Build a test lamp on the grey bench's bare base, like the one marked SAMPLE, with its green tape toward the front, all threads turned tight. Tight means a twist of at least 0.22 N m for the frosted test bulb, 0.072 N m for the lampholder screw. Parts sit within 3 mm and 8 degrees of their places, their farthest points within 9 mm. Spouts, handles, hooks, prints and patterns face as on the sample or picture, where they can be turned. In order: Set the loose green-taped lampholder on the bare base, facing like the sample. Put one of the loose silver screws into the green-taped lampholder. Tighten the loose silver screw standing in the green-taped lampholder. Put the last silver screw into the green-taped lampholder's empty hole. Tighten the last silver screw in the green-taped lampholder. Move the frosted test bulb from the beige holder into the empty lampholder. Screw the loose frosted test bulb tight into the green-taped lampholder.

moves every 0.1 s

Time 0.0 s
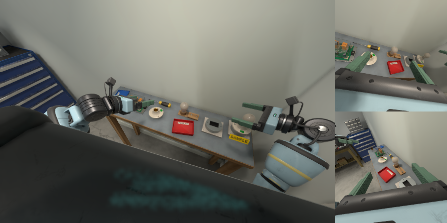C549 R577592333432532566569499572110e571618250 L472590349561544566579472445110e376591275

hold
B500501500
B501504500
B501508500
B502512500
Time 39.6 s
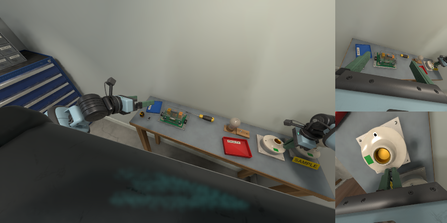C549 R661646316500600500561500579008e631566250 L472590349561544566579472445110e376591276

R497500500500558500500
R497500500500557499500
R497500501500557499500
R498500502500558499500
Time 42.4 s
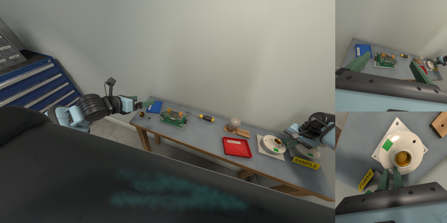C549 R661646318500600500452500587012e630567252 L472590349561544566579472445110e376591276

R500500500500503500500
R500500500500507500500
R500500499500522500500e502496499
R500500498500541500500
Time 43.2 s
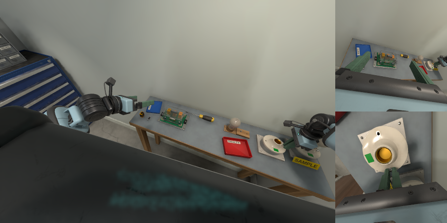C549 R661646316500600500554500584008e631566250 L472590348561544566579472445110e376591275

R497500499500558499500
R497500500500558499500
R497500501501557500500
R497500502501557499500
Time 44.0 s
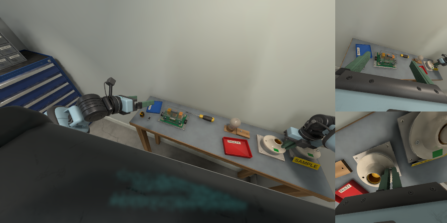C549 R658646315499600500585500448008e632566248 L472590348561544566579472445110e376591275

hold
hold
R504496501501475499510
R506493500501451500505
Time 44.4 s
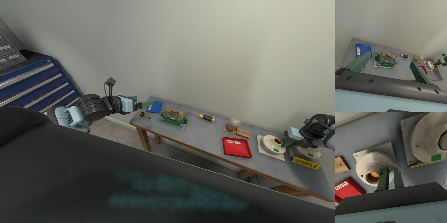C549 R659645315500600500595500468018e632566247 L472590348561544566579472445110e376591275

R504495500501442501500
R503499500500442500500
R502501501500443500500
R501501502500443500500
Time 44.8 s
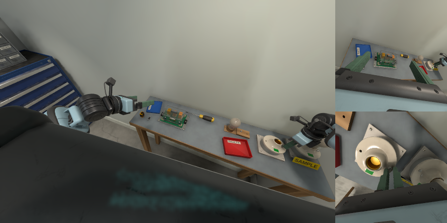C549 R660644316500600500587500550013e632566248 L472590348561544566579472445110e376591275

R501502503501443500500
R501502503500443501500
R501503502500444501500
R500503503500444500500
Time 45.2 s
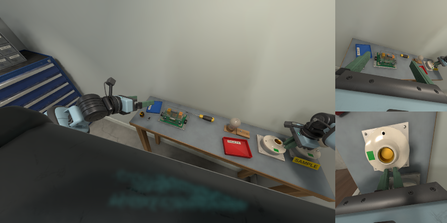C549 R661645317500600500521500598013e631566250 L472590348561544566579472445110e376591275

R500502503500443500500e498498505
R499501503500442501500
R500500502500456501500
R500500501500479500500
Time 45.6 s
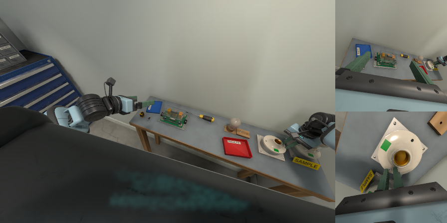C549 R661646318500600500453500588013e630566251 L472590348561544566579472445110e376591275

R500500500
hold
R500500499500501500487
R500500500500503500500
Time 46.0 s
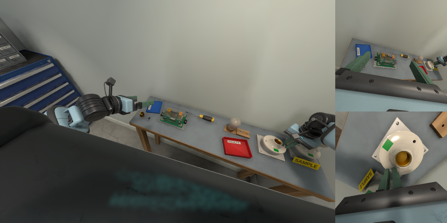C549 R661646318500600500452500588008e630566251 L472590348561544566579472445110e376591275

R500500501500507500500
R500500500500522500500
R500500498500542500500
R500500498500554500500
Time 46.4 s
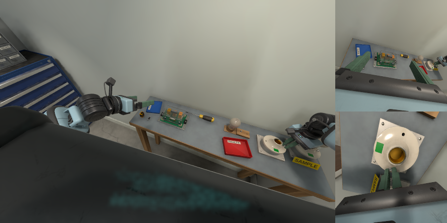C549 R661646317500600500493500600008e631566251 L472590348561544566579472445110e376591275

R499500498500557499500
R498500498500557499500
R497500499500557500500
R497500499500558500500
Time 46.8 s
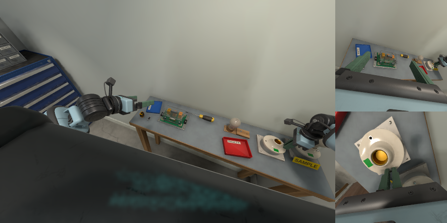C549 R660646316500600500570500571008e632566249 L472590348561544566579472445110e376591275

R497500500500558500500
R497500500500558499500
R497500501500557499500
R498500502500558499500
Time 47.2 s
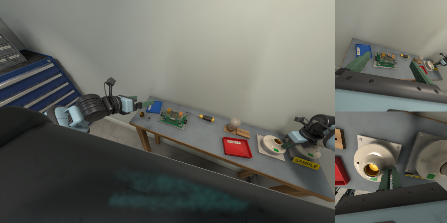C549 R659646315500600500600500494008e632566248 L472590348561544566579472445110e376591275

R499500503500557499500e499497502
R500500503501543499500
R501500502501520499500
hold
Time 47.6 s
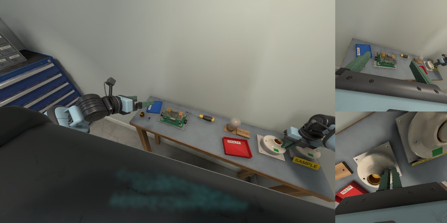C549 R658646316500600500585500447008e633566248 L472590348561544566579472445110e376591275

hold
R504496501501476500510
R506494500501452500505
R506493500501442500500
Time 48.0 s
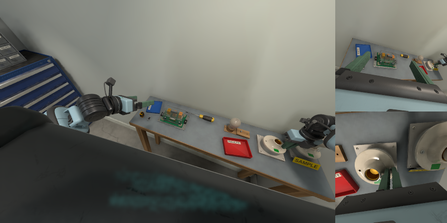C549 R659646315499600499599501488008e632566247 L472590348561544566579472445110e375591275

R506493501501442500500
R505494502501442500500
R504494503501442500500
R502500502501442500500
